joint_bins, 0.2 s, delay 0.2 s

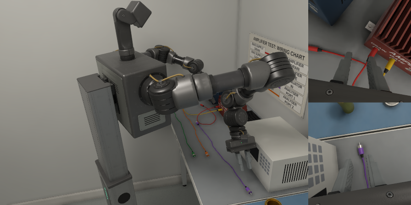R joints 102 28 -143 129 -72 -9 111, 343 -386 107, -13 -45 -88, -96 28 0, 26. L joints 82 25 -103 86 -57 -30 -35, 653 192 90, 47 0 -88, 0 -100 0, 29. Torso joints 838. Base. Camera -292 -930 836, 38 81 -45, 88 -47 -11

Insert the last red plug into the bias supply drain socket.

128 128 128 128 128 128 127 59 130 111 122 100 105 134 186 66 128 128 128 128
